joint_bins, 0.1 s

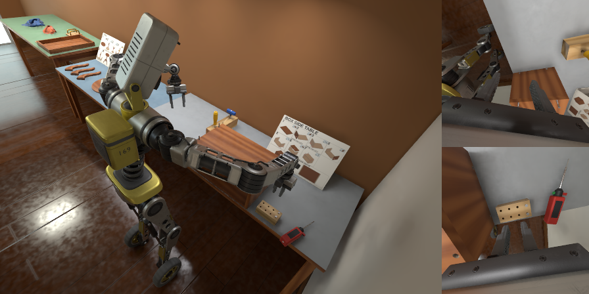R joints 96 74 -116 79 -87 71 -1, 420 -519 930, 0 -4 -100, 8 -100 4, 23. L joints 98 60 -101 101 -67 80 103, 417 233 1033, -14 -32 -94, 91 -42 0, 60. Torso joints 477. Base. Camera -301 -732 1780, 58 48 -66, 70 -71 9

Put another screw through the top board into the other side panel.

117 123 123 114 139 115 116 53 127 128 128 128 128 127 128 140 129 128 128 128
